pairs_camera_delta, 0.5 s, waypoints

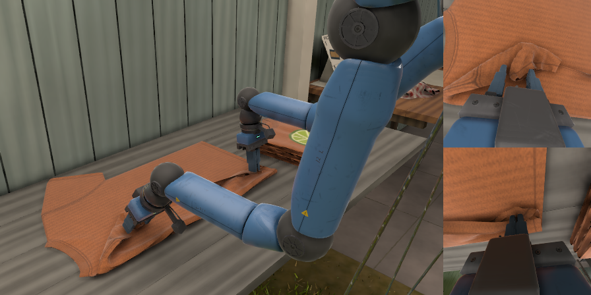R 105 63 1340, 9 94 33, 69 -30 66, 4. L -214 189 1052, -44 54 72, 69 -30 65, 45. Base. Camera 652, 0 -91 -42

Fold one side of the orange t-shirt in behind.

R: position x=+0 y=+1 z=+0 grip=+2 | L: position x=+0 y=+0 z=+0 grip=-18 | base forward=+0 left=+0 turn_left=+0.0
